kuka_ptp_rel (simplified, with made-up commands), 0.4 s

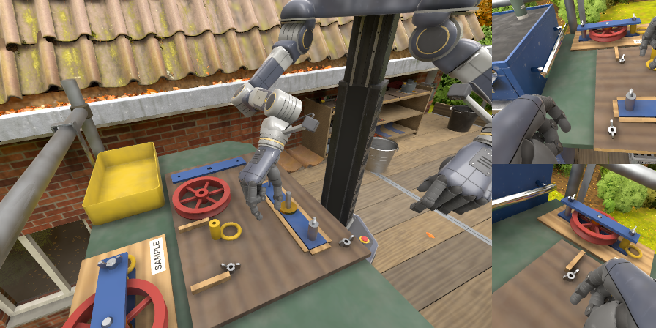R joints 4 57 -64 70 19 -69 77, 618 61 906, 9 33 -94, 97 -22 2, 23, tips 15 21 125, 15 73 125, 7 44 74, -10 40 66, -21 39 60. L joints 90 56 -79 105 76 -67 13, 454 303 952, -2 -43 -90, -100 2 1, 36, tips 15 -12 112, 15 -82 113, 6 -44 74, -10 -40 66, -21 -39 60. Torso joints 586. Base. Camera 929 291 1266, -62 -58 -52, -66 75 -5

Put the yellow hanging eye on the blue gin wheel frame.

R: PTP_REL {A1 2.88, A2 4.53, A3 1.03, A4 -9.41, A5 4.00, A6 1.02, A7 -5.00}
R: GRIP(22.3)
L: PTP_REL {A1 -0.01, A2 0.06, A3 0.07, A4 0.02, A5 0.07, A6 -0.05, A7 0.03}
L: GRIP(35.8)
